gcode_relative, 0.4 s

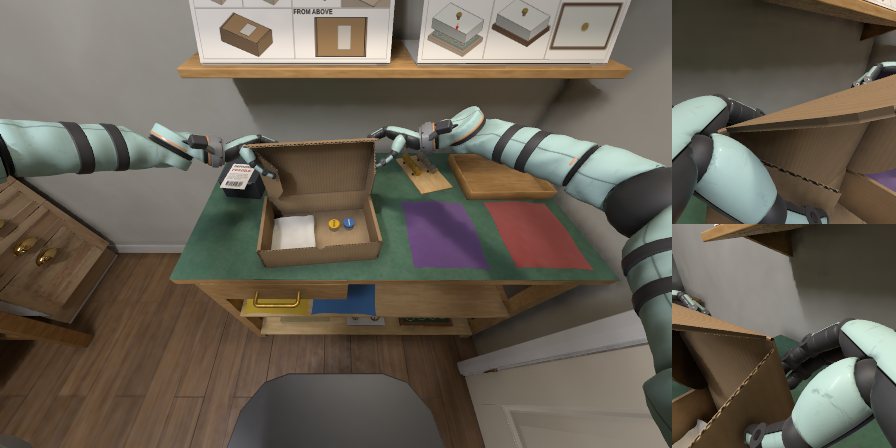R 607 -83 217, -36 76 -55, 85 50 13, 41, tips 12 12 104, 18 66 106, 4 66 106. L 582 131 215, -22 -80 -55, -93 35 -14, 48, tips 12 -7 105, 18 -67 105, 3 -67 105. Base. Head 0 43. Camera 156 0 536, 62 0 -79, 0 -100 0

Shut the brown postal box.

T1 G91 G1 X-15.8 Y-1.7 Z-5.4 A0.7 B-7.2 C0.0 S40.5
T2 G91 G1 X-15.6 Y-1.2 Z-6.4 A0.6 B-7.2 C0.1 S46.1
